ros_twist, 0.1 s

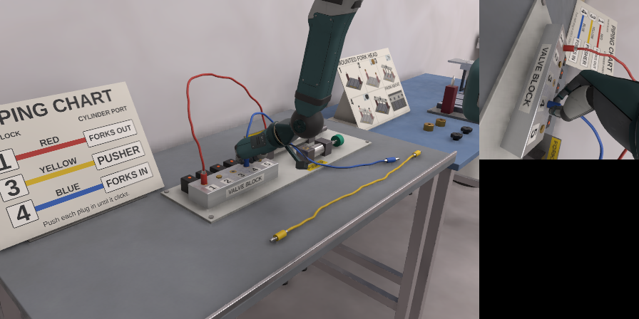R 670 50 922, 57 -46 -68, 63 78 0, 4, tips 15 34 124, 16 60 127, 6 45 63. Base. Camera -40 862 1403, 61 -68 -41, -74 -67 1

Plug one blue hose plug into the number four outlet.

twist: {linear: {x: 0.000, y: 0.000, z: 0.000}, angular: {x: 0.00, y: 0.00, z: 0.00}}
gripper: {position: 0.009}
thumb: {thumb_x: 0.000, thumb_y: -0.035, thumb_z: 0.001}
index: {index_x: -0.005, index_y: 0.036, index_z: -0.003}
middle: {middle_x: 0.001, middle_y: -0.012, middle_z: 0.018}
cmd_vel: {linear: {x: 0.000, y: 0.000}, angular: {z: 0.00}}
